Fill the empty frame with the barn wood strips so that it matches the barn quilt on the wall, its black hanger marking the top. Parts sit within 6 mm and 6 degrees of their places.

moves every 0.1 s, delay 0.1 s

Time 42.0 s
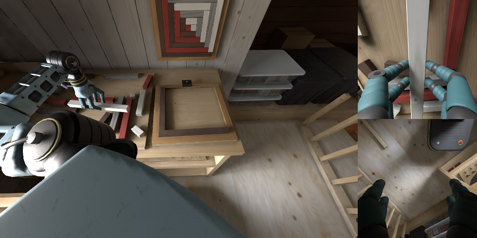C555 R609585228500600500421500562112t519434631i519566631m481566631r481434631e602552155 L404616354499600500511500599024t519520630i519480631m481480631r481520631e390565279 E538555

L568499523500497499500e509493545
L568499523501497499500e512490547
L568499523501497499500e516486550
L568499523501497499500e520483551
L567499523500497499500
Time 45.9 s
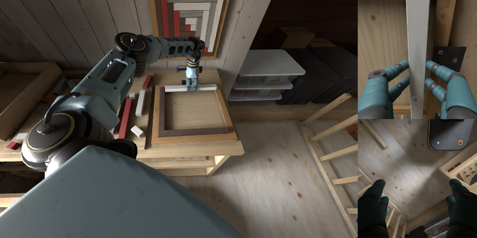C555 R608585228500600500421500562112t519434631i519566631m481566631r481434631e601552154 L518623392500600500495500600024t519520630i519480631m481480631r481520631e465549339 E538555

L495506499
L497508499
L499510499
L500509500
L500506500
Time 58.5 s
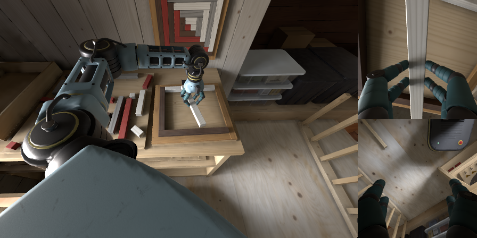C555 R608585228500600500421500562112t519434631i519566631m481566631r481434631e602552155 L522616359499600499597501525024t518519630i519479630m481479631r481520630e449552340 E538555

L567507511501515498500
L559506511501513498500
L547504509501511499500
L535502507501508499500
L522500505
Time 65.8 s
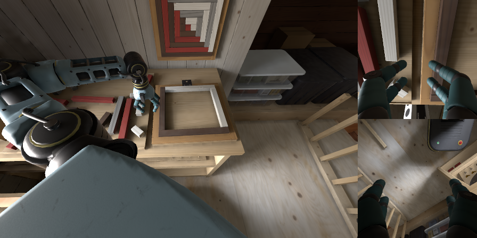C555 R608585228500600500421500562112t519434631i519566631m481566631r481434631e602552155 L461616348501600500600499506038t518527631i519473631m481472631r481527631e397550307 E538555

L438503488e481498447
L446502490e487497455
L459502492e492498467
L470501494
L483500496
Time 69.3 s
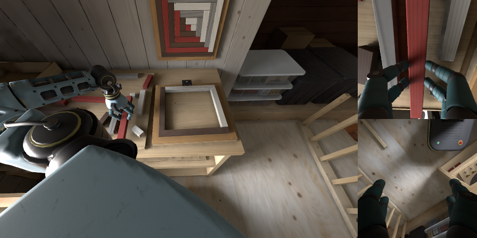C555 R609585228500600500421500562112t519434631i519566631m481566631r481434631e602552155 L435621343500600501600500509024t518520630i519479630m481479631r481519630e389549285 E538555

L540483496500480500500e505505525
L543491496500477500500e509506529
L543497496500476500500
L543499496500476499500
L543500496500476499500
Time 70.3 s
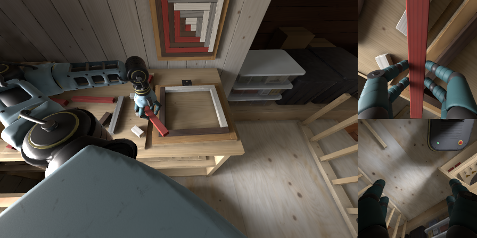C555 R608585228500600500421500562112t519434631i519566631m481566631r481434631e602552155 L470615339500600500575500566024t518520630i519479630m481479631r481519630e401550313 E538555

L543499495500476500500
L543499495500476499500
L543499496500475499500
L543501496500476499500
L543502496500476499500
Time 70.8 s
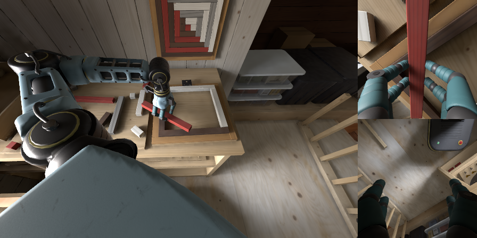C555 R608585228500600500421500562112t519434631i519566631m481566631r481434631e602552155 L488615338499600500547500588024t518520630i519479630m481479631r481519630e415551327 E538555

L543504495500476499500e541499526
L543505495501476499500
L543505495501476500500
L540504495501477500500
L536503496500480499500
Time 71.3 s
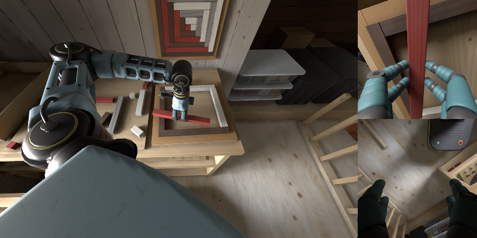C555 R608585228500600500421500562112t519434631i519566631m481566631r481434631e602551155 L506617336499600500515500599024t518520630i519479630m481479631r481519630e433551336 E538555

L529502496500484499500
L522501497500488499500
L514500498
L507499499500496499500
hold
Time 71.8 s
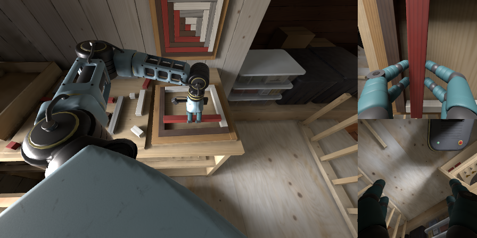C555 R608585228500600500421500562112t519434631i519566631m481566631r481434631e601552155 L517618335499600500495500600024t518520630i519479630m481479631r481519630e441552339 E538555

hold
hold
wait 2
L498502499500500502500
L497505499500500504500
L498509499
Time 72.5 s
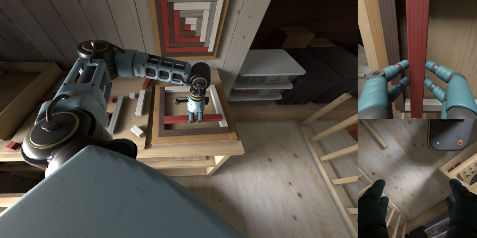C555 R608585228500600500421500562112t519434631i519566631m481566631r481434631e602552155 L517618335499600500494500600024t518520630i519479630m481479631r481519630e442552339 E538555

L499511499
L501509499
L502506500
L502505500501500499500
L500508500501501498500
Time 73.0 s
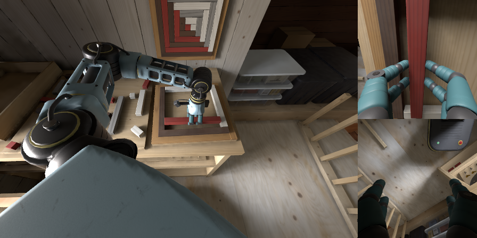C555 R608585228500600500421500562112t519434631i519566631m481566631r481434631e602552155 L517622335496600500494500600024t518520630i519479630m481479631r481519630e444553339 E538555

L499512499500501497500
L498514499500500497500
L498511499
hold
hold
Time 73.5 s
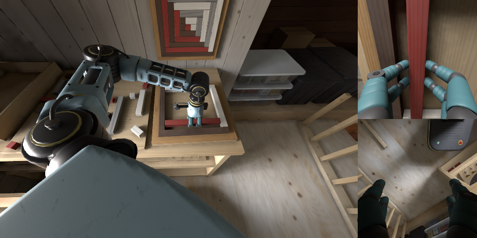C555 R608585228500600500421500562112t519434631i519566631m481566631r481434631e602551155 L517627335499600500494500600024t518520630i519479630m481479631r481519630e443555339 E538555

hold
L499500501t500492498i500514496m500514495r500486496
L499500502499500500500t500497500i500505499m500505499r500495499
L499498503492500499500t500501500i500499500m500499500r500501500
L499497503484500499500t500503500i500497500m500497500r500503500
L499496502478500498500
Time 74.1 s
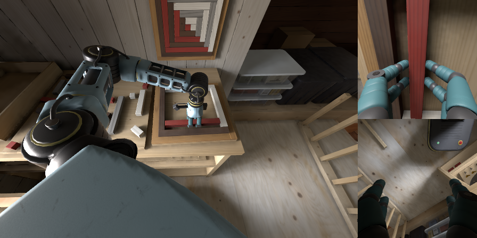C555 R608585228500600500421500562112t519434631i519566631m481566631r481434631e602552155 L517627335500600498494502600026t518521631i519478631m481478631r481520631e442555339 E538555

L500495500476500498500
L500496495481500498500r500502500
L500497489487500499500t500501500m500499500
L500498484493500500500
L500499483
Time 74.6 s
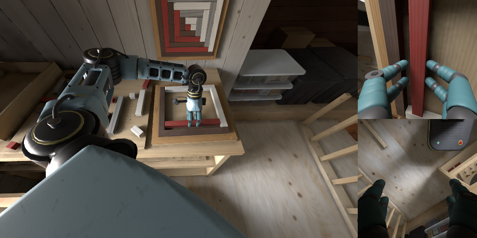C555 R608585228500600500421500562112t519434631i519566631m481566631r481434631e602552154 L517625333502595469494531595031t518524631i519476631m481476631r481524631e442557338 E538555

L500499486
L500500491
L499500495
hold
hold
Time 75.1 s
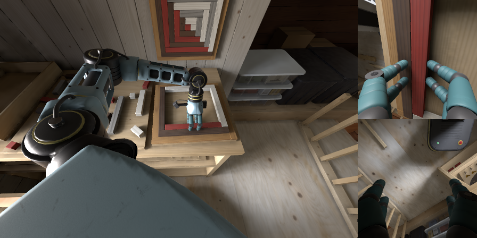C555 R608585228500600500421500562112t519434631i519566631m481566631r481434631e602552155 L517625329501595468494532595032t518525631i519476631m481475631r481525631e442557338 E538555

L499499501
L499496502
L499489503t500499500
L496481502502500500500
L485476505505501500500t500501500i500499500
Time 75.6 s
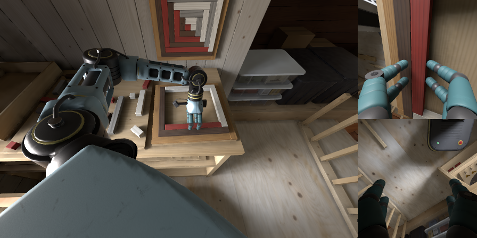C555 R608585228500600500421500562112t519434631i519566631m481566631r481434631e602552155 L517623330501595468494532595032t518524631i519476631m481475631r481525631e441556338 E538555

L470476508509501500500t500504500i500496500m500497500r500503500
L453482514512501501500
L442490517515501501500
L435496520516501501500
L433499520516502501500r500501500
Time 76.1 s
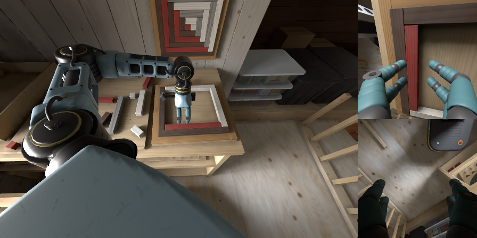C555 R608585228500600500421500562112t519434631i519566631m481566631r481434631e602552155 L499616336501599485496515599039t518528631i519472631m481473631r481527631e424552332 E538555

L432500520514502501500
L432500520512502502500
L432500521
L432499521504502501500
Re499500500 L432499522e467497456
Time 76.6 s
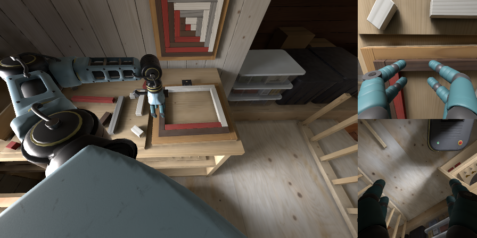C555 R608585228500600500421500562112t519434631i519566631m481566631r481434631e602552155 L475616344501600499498501600040t518528631i519472631m481472631r481528631e406551318 E538555

L432500521501502501500e473498458
L433500521500502501500e478499463
L432500521e483499466
L432500522500502501500e486499470
L432500521e490499475
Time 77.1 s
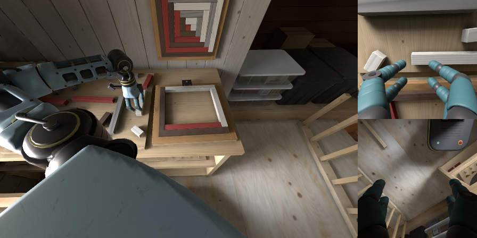C555 R608585228500600500421500562112t519434631i519566631m481566631r481434631e602551155 L447616353501600500500500600040t518528631i519472631m481472631r481528631e394549301 E538555

L433499521e492499480
L432499521501501501500e495499485
L432499522501502501500e496500490
L433500522e498501495
L433500522501502501500e500501501
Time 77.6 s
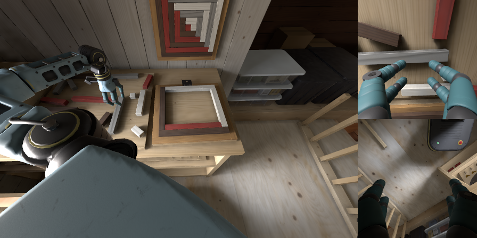C555 R608585228500600500421500562112t519434631i519566631m481566631r481434631e602551155 L417616364501600500503500600040t518528631i519472631m481472631r481528631e391549293 E538555

L433500521e502501506
L433501521501502501500e504501511
L434502521e507502516
L440503519e507502519
L449502516501501501500e508502520
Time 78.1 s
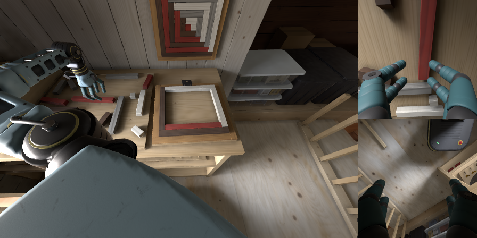C555 R609585228500600500421500562112t519434631i519566631m481566631r481434631e602552155 L392617372501600500505500600040t518528631i519472631m481472631r481528631e392550295 E538555

L461501512
L472500509
L484499505
L492499503
hold
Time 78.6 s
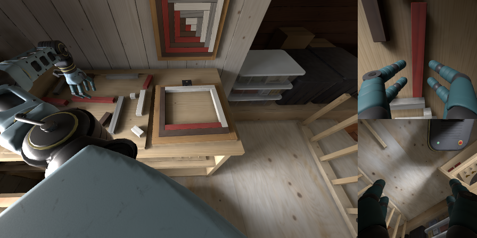C555 R609585228500600500421500562112t519434631i519566631m481566631r481434631e602552155 L379617376501600500506500600040t518528631i519472631m481472631r481528631e395551302 E538555

L500499500500500501500
hold
hold
L500508499
L500517499
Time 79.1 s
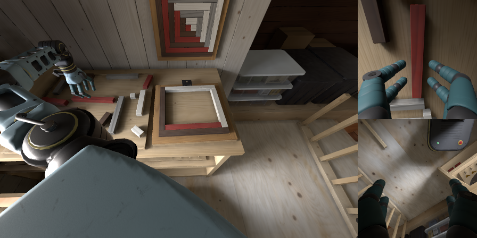C555 R609585228500600500421500562112t519434631i519566631m481566631r481434631e602551155 L378617377500600500506500600040t518528631i519472631m481472631r481528631e395551303 E538555

L500523499
L500523499
L500520499
L499517498t500496500i500504500m500504500r500495500
L500511498
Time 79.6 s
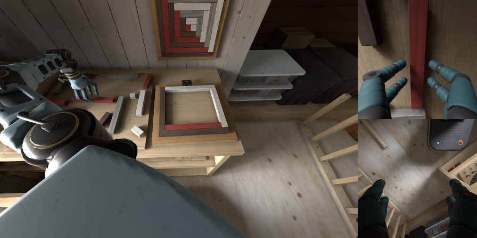C555 R609585228500600500421500562112t519434631i519566631m481566631r481434631e602552155 L378627376500600500506500600038t518527631i519473631m481473631r481527631e396551305 E538555

L500506499t500496500i500504500m500504500r500495500
Lt500496500i500504500m500504500r500495500
Lt500496500i500504500m500504500r500495500
Lt500496500i500504500m500504500r500495500
Lt500501500i500501500m500499500r500501500
Lt500496499i500506498m500507498r500493498
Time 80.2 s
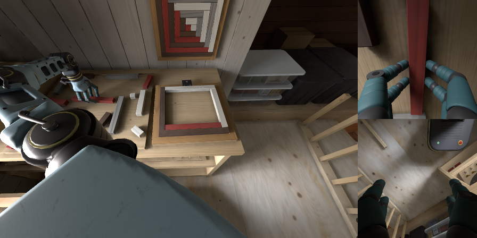C555 R609585228500600500421500562112t519434631i519566631m481566631r481434631e602551155 L378629376500600500506500600027t518522631i519478631m481478631r481521631e397552306 E538555

Lt500491497i500514496m500515495r500485495
L500494499t500487496i500519493m500520493r500479492
L500485499
L506475498500501500500
L515466497500503500500e493497486
L530466495500508500500e492498483
L545472493500515500500e492499484
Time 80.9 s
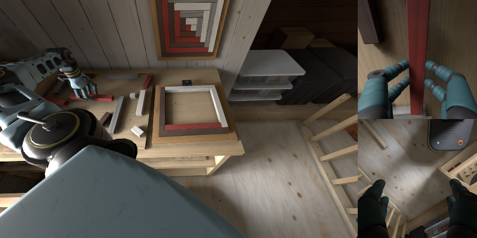C555 R609585228500600500421500562112t519434631i519566631m481566631r481434631e602552155 L381621376500600500508500600024t518520630i519479630m481479631r481520631e395550301 E538555

L558483492500520500500e494499487
L564492491499524500500
L566497491499525499500
L566499490499525499500
L566499490500525499500
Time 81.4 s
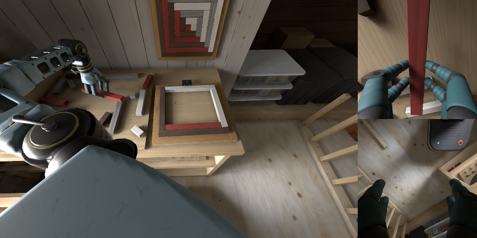C555 R608585228500600500421500562112t519434631i519566631m481566631r481434631e602551155 L404615373499600500537500593024t518520630i519479630m481479631r481520631e393550298 E538555

L567499490500525499500
L567500490499525499500e505502514
L567500490499526499500e509503518
L567500491499526499500e511503522
L566499491500525499500e515501524
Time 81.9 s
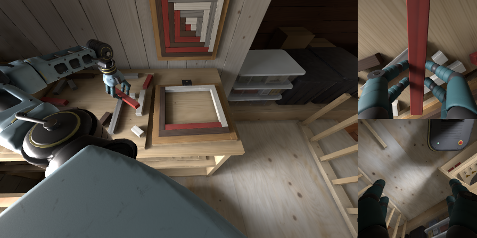C555 R608585228500600500421500562112t519434631i519566631m481566631r481434631e602551155 L431615369499600500567500574024t518520630i519479630m481479631r481520631e396549304 E538555

L566499490500525499500e516501527
L566500490500525499500
L566500490500525499500
L565501490499525499500
L565503490499525499500
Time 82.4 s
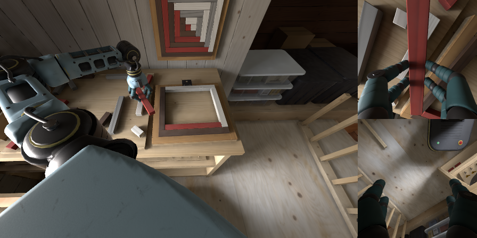C555 R608585228500600500421500562112t519434631i519566631m481566631r481434631e602551155 L456615366499600500587500549024t518520630i519479630m481479631r481520631e402550313 E538555

L565506490500525499500
L561506491500523499500
L554506492500520499500e534501528
L543504494500516499500
L532502495500512499500
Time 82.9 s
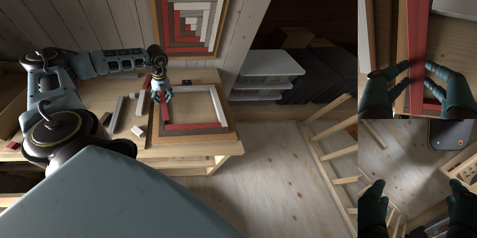C555 R608585228500600500421500562112t519434631i519566631m481566631r481434631e602551155 L484618362499600500599501514024t518520630i519479630m481479631r481520631e418551329 E538555

L521500496501508499500
hold
L504499499
L501499500500500500500
hold
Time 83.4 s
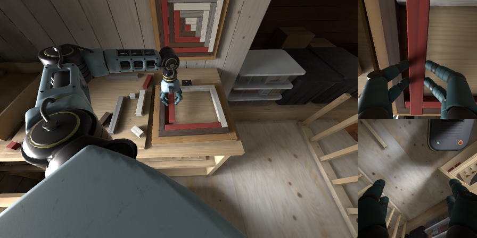C555 R608585228500600500421500562112t519434631i519566631m481566631r481434631e602552155 L491618361500600500600500505024t518520630i519479630m481479631r481520631e422552331 E538555

hold
L499502499498499500500
L499505499496499499500
L499509499496499499500
L499511500
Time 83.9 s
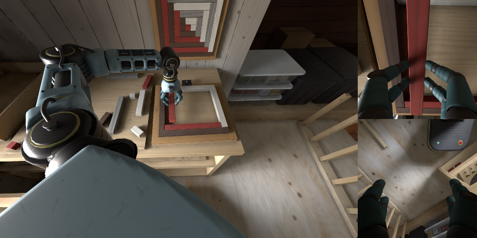C555 R608585228500600500421500562112t519434631i519566631m481566631r481434631e602552155 L491619361500600498600500506024t518520630i519479630m481479631r481520631e422552331 E538555

L499509502499500500500
L499505503
L499505502501500500500
L499508500503500500500
L500512498504500500500
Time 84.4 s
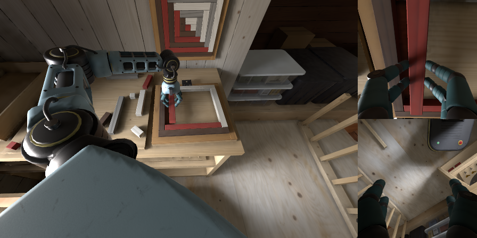C555 R608585228500600500421500562112t519434631i519566631m481566631r481434631e602552155 L491623362500600496600500506024t518520630i519479630m481479631r481520631e423553332 E538555

L500515498504500500500
L500511498
L499506498
hold
hold
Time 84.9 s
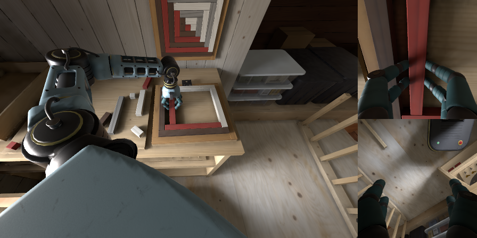C555 R608585228500600500421500562112t519434631i519566631m481566631r481434631e602552154 L491627361500600500600500506024t518520630i519480630m481479631r481520631e423554331 E538555

hold
hold
L501500500t500495498i500509497m500510497r500490497
L502499500500500502500t500499500i500499500m500499500r500499500
L503498500499500508500t500502500i500498500m500498500r500502500
L503497500499500516500t500503500i500497500m500497500r500504500
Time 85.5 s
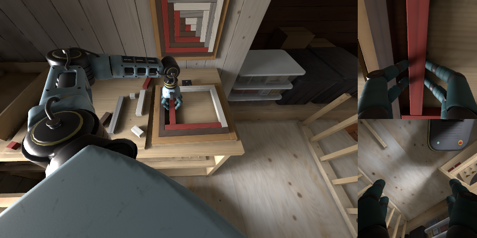C555 R608585228500600500421500562112t519434631i519566631m481566631r481434631e602552155 L492627362499600500600501506027t518521630i519478631m481478631r481520631e423554332 E538555

L502496500499500522500t500503500r500503500
L500495499499500524500
L495495499499500520500r500502500
L489496498500500514500t500501500i500499500r500502500
L485498498t500501500
